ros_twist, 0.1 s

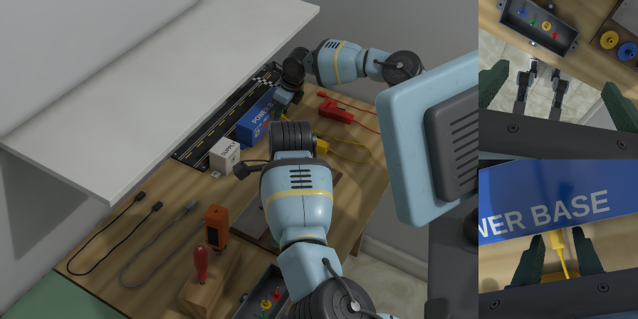R 619 -608 51, 19 -6 -98, -29 -96 1, 34. L 499 -11 277, 0 0 -100, 0 -100 0, 110. Base. Camera 404 651 1083, 19 -69 -70, -96 -27 0

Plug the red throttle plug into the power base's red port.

right_twist: {linear: {x: -0.011, y: 0.001, z: 0.023}, angular: {x: 0.00, y: 0.00, z: 0.00}}
right_gripper: {position: 0.034}
left_twist: {linear: {x: 0.000, y: 0.000, z: 0.000}, angular: {x: 0.00, y: 0.00, z: 0.00}}
left_gripper: {position: 0.110}
cmd_vel: {linear: {x: 0.000, y: 0.000}, angular: {z: 0.00}}
